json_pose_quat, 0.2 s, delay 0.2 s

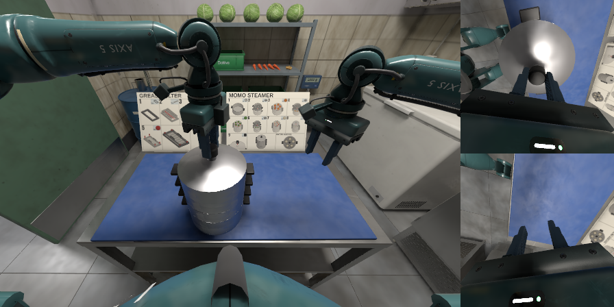R 427 -236 258, 0 0 -100, 88 47 0, 43. L 411 48 293, 1 -1 -100, 94 -35 1, 33. Base. Head 0 40. Camera 114 0 525, 77 0 -64, 0 -100 0
{"right": {"position": [0.427, -0.236, 0.258], "rotation": [0.001, -0.516, -0.857, 0.000], "gripper": 0.043}, "left": {"position": [0.411, 0.048, 0.293], "rotation": [0.004, 0.823, 0.568, 0.001], "gripper": 0.033}, "base": [0.000, 0.000, 0.000], "head": [-0.001, 0.698]}

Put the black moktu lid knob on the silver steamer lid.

{"left": {"position": [0.411, 0.048, 0.290], "rotation": [0.005, 0.840, 0.543, 0.001], "gripper": 0.023}}
